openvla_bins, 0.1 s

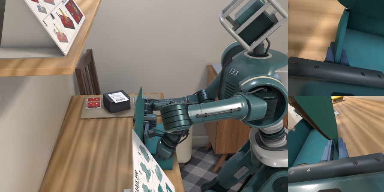R -5 176 1643, -11 60 -79, -99 -3 11, 14. L 31 279 1460, -51 75 41, 12 -41 90, 9. Base. Camera 1670, -2 -91 -42

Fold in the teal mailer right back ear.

130 127 132 128 128 128 96 128 128 128 128 128 128 10 128 128 128
